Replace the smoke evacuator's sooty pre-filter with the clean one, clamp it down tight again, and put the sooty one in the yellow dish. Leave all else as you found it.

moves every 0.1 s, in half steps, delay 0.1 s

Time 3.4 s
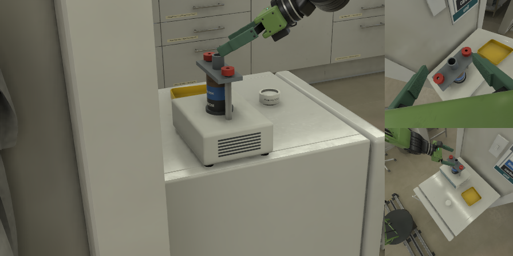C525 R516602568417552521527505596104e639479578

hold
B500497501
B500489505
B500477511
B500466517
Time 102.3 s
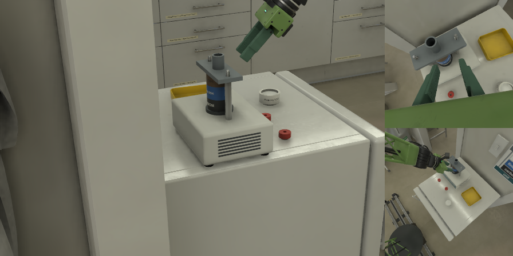C525 R523610576432573492488500599044e630477620

R465464468496490517500
R472486478497494513500
R481500490500496506500
hold
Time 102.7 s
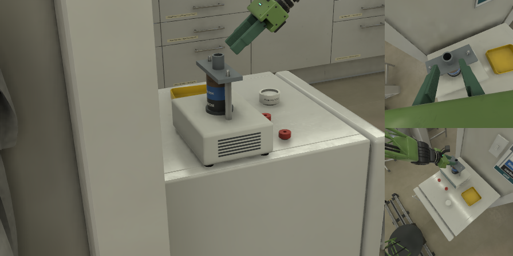C525 R517606571426566488483500599044e629478619

R498500501
hold
hold
hold
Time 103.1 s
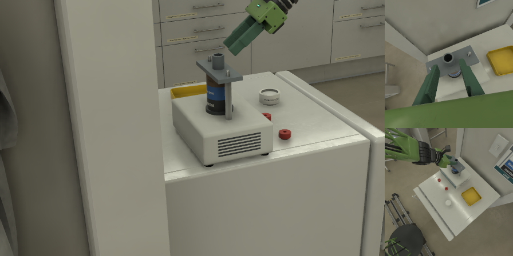C525 R516606571426566487483500599044e629478619

R487510497500500500496
R474522496
R466532494
R467528494
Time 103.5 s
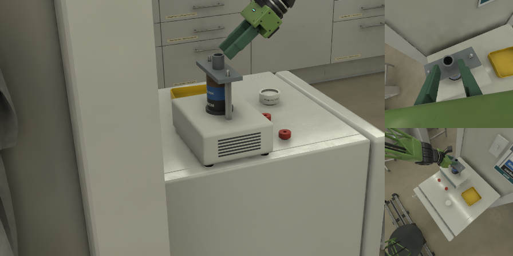C525 R513610571426566487483500599040e627480618

R472524495
R481520497
R491508498
hold
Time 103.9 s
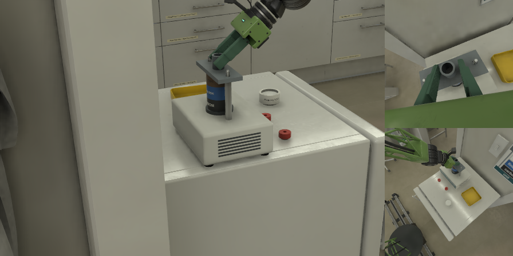C525 R508614570426566487483500599040e621486616

hold
R500500500500500500477
hold
hold
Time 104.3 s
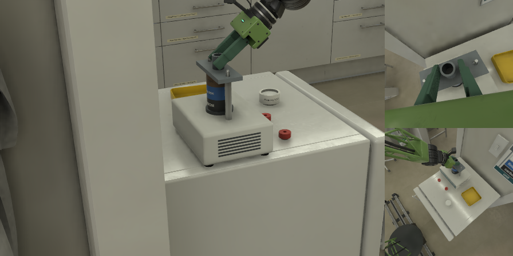C525 R508614570426566487483500599030e621486616

hold
hold
hold
hold
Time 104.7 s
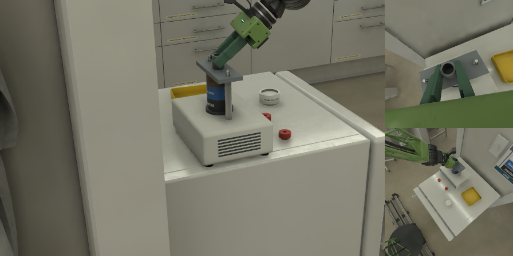C525 R507614570426566487483500599027e621486616

hold
R500482500
R502464499
R511452503
R526458506
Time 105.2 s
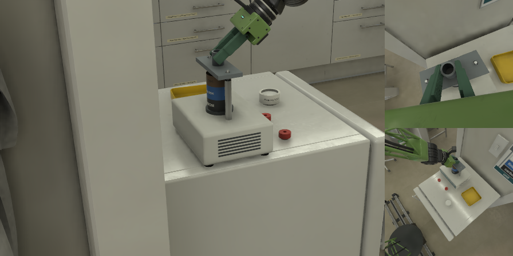C525 R508611570426566487483500599026e622484617

R559484514500502500500
R584512522
R595538523500502500500
R595548525500504500500
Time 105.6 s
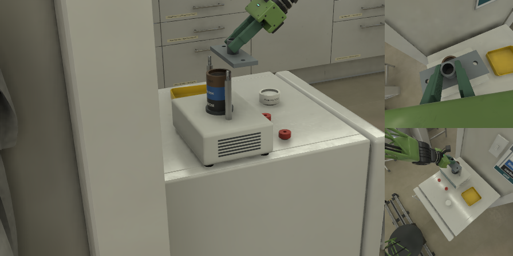C525 R521608573425566488484500599026e632477619

R593556523
R590562522500504500500
R587566523
R584570522501504498500
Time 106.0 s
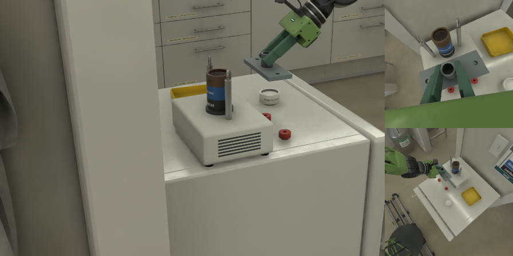C525 R541620578425565489487501599026e634477615

R580576521501504498500
R575580518500504500500
R564584514500504500500
R553584513
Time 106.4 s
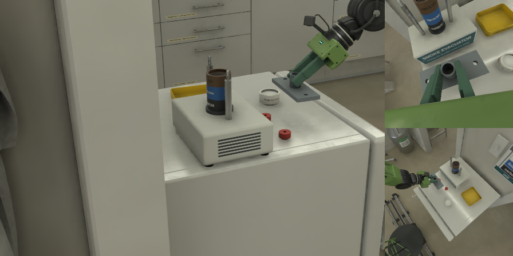C525 R556634582425566491489500599026e631482608

R537578509
R524566504
R511548503500502500500
R503532503
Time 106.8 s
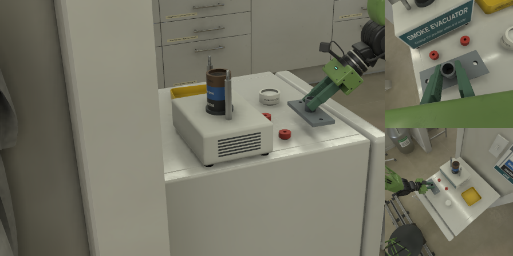C525 R565652584425566492490500599026e622496596

R501514502
hold
R500500500
hold
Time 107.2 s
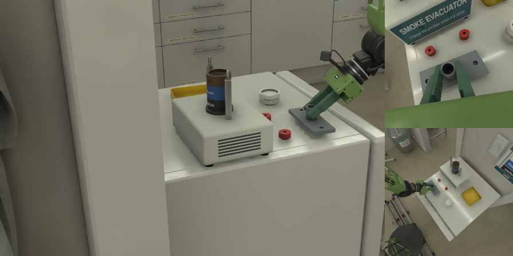C525 R565655584425566493491500600026e620498595

R500502500
R500508500
R500514500
R500512500
hold
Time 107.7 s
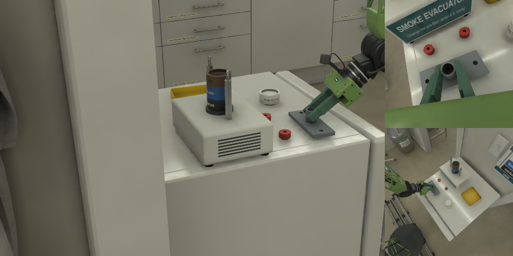C525 R565657584425566493491500600026e619500594

hold
R500500500
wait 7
R500500500500500500515
hold
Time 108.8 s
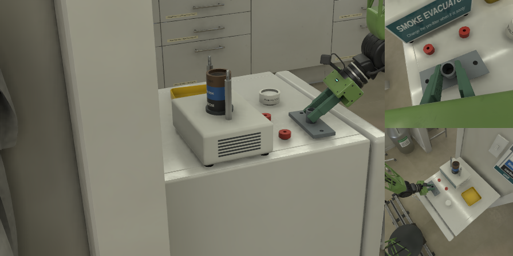C525 R565657584425566493491500600026e619500594

hold
hold
hold
R504490501
R508472500
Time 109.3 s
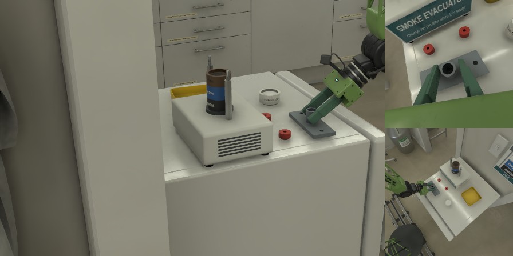C525 R565657584425566493491500600042e619500594

R515452500
R515438500
R497426497500498500500
R470420489501498502524
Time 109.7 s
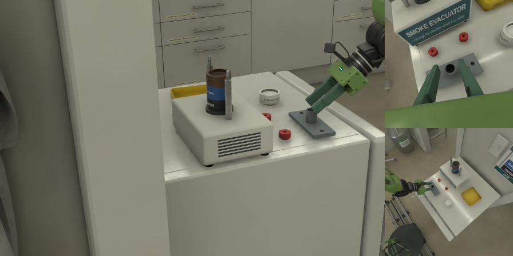C525 R567648584425566493491500600042e626491598

R444424484501496502500
R429430479501496502500
R418438480499496502500
R413444477499496502500
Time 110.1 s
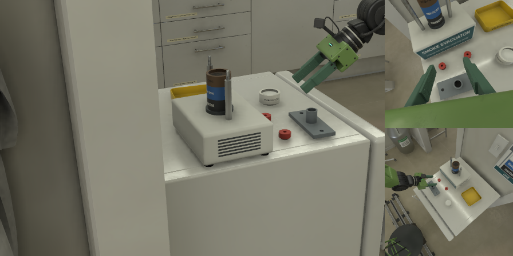C525 R555630580424565491488500599066e634479610

R412450479499496502500
R412454477499496504500
R410460478499496504500
R412466479
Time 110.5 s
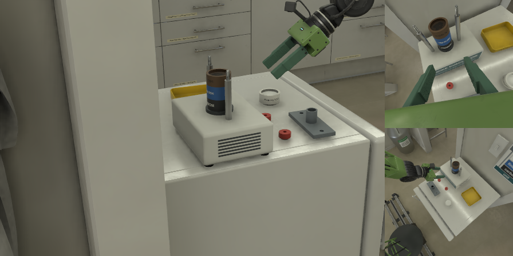C525 R539620576423563489486500599066e632478614

R423476483501496502500
R436484486
R454494489
R471502491
